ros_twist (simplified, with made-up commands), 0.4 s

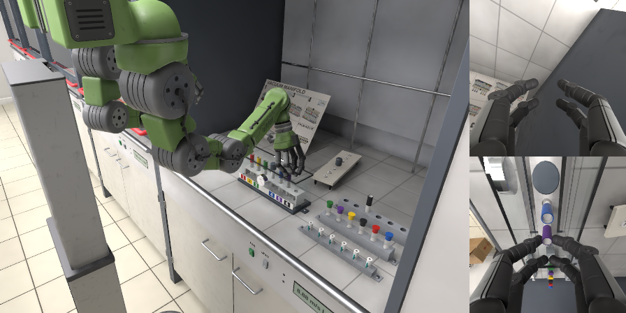R 568 -139 130, 2 -36 -93, 100 5 0, 11, tips 19 -14 147, 18 13 147, -18 9 145, -18 -7 145. L 509 443 267, 37 20 -91, -50 87 -1, 29, tips 18 22 147, 18 -23 146, -18 -22 146, -18 22 146. Base. Camera -170 -800 695, 53 72 -46, 80 -60 -1

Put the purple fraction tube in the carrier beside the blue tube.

right_twist: {linear: {x: 0.000, y: 0.000, z: 0.000}, angular: {x: 0.00, y: 0.00, z: 0.00}}
right_gripper: {position: 0.000}
right_thumb: {thumb_x: 0.000, thumb_y: 0.004, thumb_z: -0.002}
right_index: {index_x: 0.000, index_y: -0.007, index_z: -0.002}
right_middle: {middle_x: 0.000, middle_y: -0.008, middle_z: -0.003}
right_ring: {ring_x: 0.000, ring_y: 0.005, ring_z: -0.003}
left_twist: {linear: {x: 0.000, y: 0.000, z: 0.000}, angular: {x: 0.00, y: 0.00, z: 0.00}}
left_gripper: {position: 0.029}
left_thumb: {thumb_x: 0.000, thumb_y: 0.000, thumb_z: 0.000}
left_index: {index_x: 0.000, index_y: 0.000, index_z: 0.000}
left_middle: {middle_x: 0.000, middle_y: 0.000, middle_z: 0.000}
left_ring: {ring_x: 0.000, ring_y: 0.000, ring_z: 0.000}
cmd_vel: {linear: {x: 0.000, y: 0.000}, angular: {z: 0.000}}
